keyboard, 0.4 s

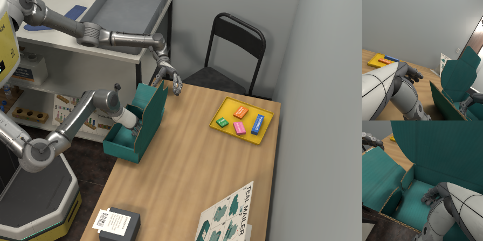R -169 1337 1265, -19 87 46, 89 35 -30, 85, tips 10 -1 133, 25 100 136, 7 100 135, -10 97 131. L -15 1288 1447, -31 40 -87, -89 21 41, 104, tips 9 9 133, 25 -111 135, 7 -111 136, -11 -112 131. Base. Camera 2137, 4 72 70, 100 -5 0

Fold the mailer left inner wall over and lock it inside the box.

R> d1 f2 x15 thumb 0 2 0 middle 0 -3 0
